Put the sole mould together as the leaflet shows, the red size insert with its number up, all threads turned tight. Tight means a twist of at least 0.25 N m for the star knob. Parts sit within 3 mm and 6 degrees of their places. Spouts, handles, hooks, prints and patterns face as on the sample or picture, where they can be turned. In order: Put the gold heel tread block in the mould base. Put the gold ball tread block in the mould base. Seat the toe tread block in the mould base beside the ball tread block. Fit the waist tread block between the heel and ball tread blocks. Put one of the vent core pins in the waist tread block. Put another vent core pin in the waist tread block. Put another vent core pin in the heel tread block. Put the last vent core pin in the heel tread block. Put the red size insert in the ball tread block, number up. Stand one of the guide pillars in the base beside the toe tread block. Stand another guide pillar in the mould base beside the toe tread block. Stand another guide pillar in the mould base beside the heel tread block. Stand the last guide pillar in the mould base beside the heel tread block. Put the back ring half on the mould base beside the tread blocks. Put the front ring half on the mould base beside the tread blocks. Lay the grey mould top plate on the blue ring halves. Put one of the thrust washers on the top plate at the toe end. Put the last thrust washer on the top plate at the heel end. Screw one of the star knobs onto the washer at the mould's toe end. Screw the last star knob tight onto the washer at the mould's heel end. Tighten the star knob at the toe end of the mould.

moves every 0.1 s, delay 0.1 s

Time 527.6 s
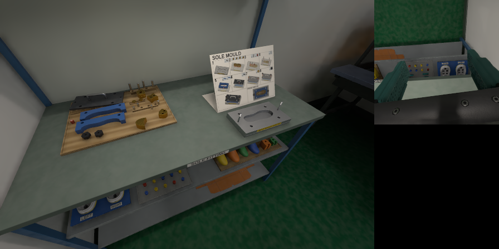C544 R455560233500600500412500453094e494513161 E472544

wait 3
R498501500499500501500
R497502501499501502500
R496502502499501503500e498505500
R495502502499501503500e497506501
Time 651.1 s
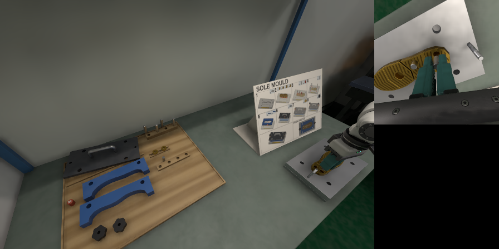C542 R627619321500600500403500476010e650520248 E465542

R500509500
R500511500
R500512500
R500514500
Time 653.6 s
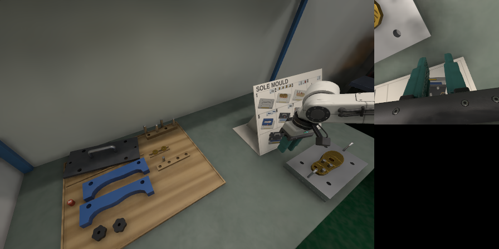C542 R594615340500600500403500477027e640522276 E465542

R438498506
R437497499
R437496494500499500500
R438497491e470503532
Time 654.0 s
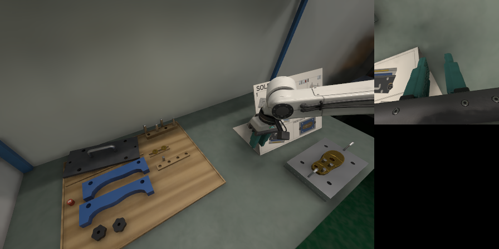C542 R567614343500600500403500476027e629524292 E465542

R438497489500498501500e467502531
R438498489e465505530
R438499490500499500500e461508530
R438499492500498500500e454509530
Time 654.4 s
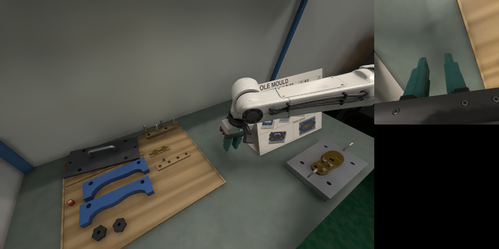C542 R541613339500600500404500474027e615526306 E465542

R437501494e451509528
R437502496500498501500e448509525
R438505497501497500500e446510522
R438507500501497500500e443512518
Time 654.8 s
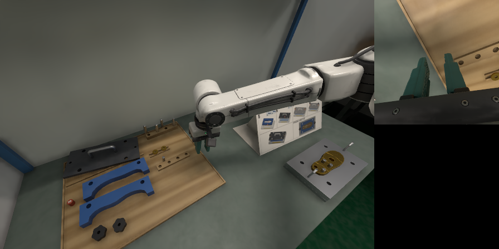C542 R510614336500600500404500471027e588531320 E465542

R439507502500497501500e442513514
R446507503500497501500e449509509
R455507503500497500500
R469505502
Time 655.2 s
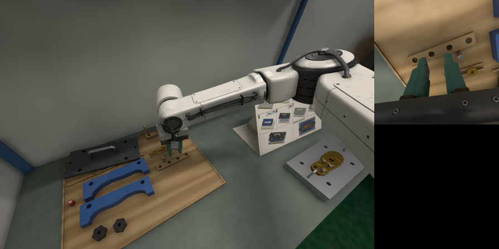C542 R488617337500600500406500467027e570535324 E465542

R481503502501499501500
R492501501
hold
hold
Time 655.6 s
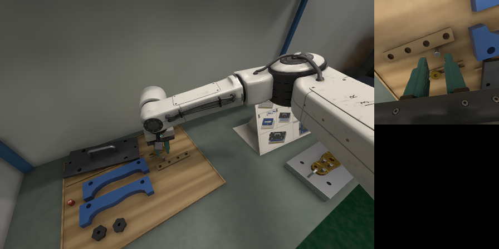C542 R478619338500600500406500465027e560537325 E465542

hold
R500507501
R500515501
R500518500
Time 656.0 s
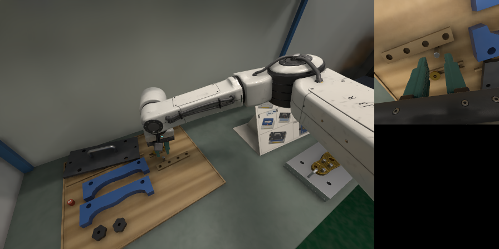C542 R478621338500600500406500465027e560537325 E465542

R500516499
R501514500
R501512500500500500473
R500506500
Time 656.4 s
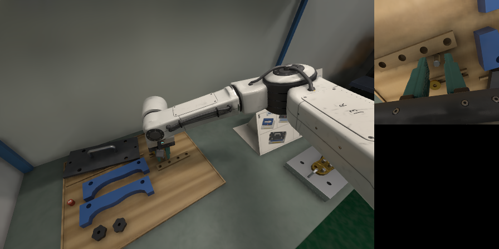C542 R478628338500600500406500465027e560542324 E465542

hold
R500500500
hold
hold
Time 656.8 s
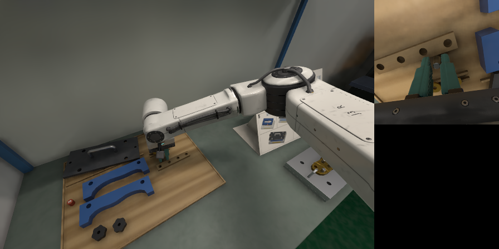C542 R478629338500600500406500465013e559543324 E465542

hold
hold
R500498500
R501491500e500491501
R503483499
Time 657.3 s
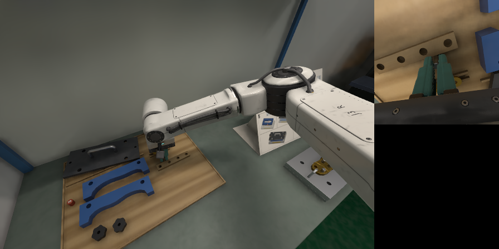C542 R478627338500600500406500465010e560542324 E465542

R514480499
R528482498499499500500
R545486497
R557490495500498499500e554487492
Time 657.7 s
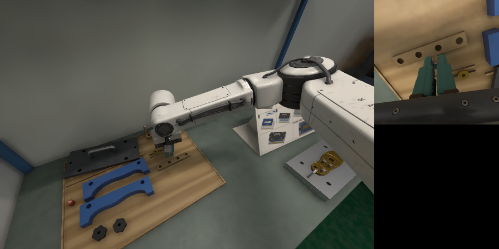C542 R487621337499600500407499464010e566538324 E465542

R563495495500498499500
R564497495500498500500e557487484
R565499495499498500500e558489479
R565498495499498500500e556488474
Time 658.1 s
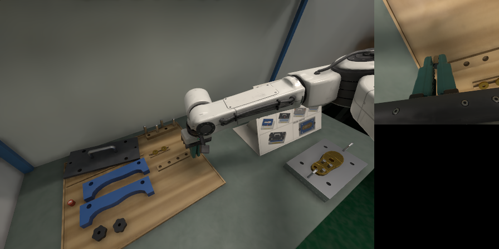C542 R514619335500600501408500462010e591533319 E465542

R564498495e554488470
R564498495500498499500e551487467
R564498495500498499500e547487464
R564498495500498499500e544487461
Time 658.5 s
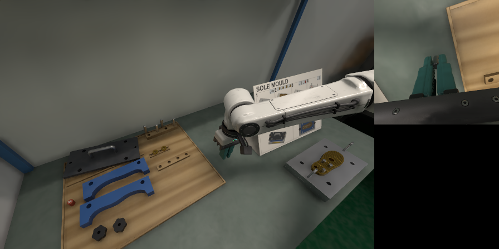C542 R542618333500600500409500459010e614529307 E465542

R565498495e541486458
R564497496500498500500e536486457
R564498495e532487456
R565498495500498500500e527486456
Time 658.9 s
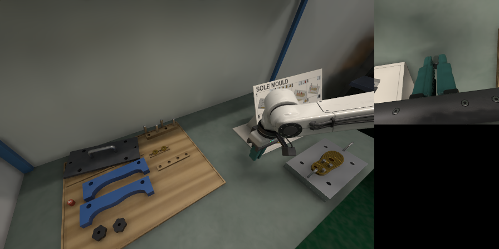C542 R569617331500600500410500457010e632522289 E465542

R564498495
R564498495500498499500
R564498495
R563498496500498500500
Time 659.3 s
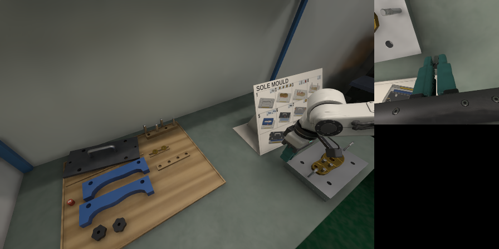C542 R597616329500600500411500454010e642517270 E465542

R557498496e508493474
R548498496500499499500e505493481
R534498498500499499500
R521499499
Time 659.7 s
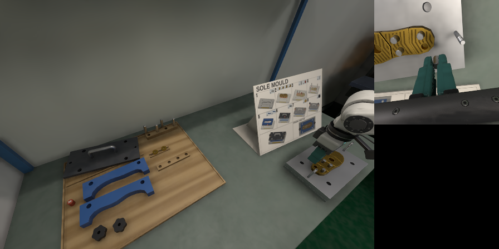C542 R620616327500600500412500453010e647515258 E465542

R510499500
hold
hold
hold
hold
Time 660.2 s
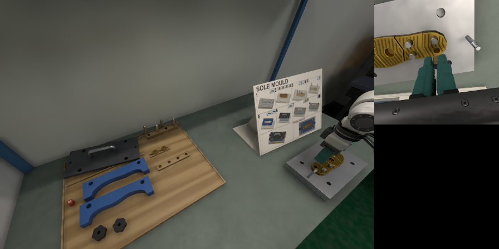C542 R624615327500600500412500452010e647514256 E465542

hold
R499500500
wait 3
R501503498
R501507496
R501509496
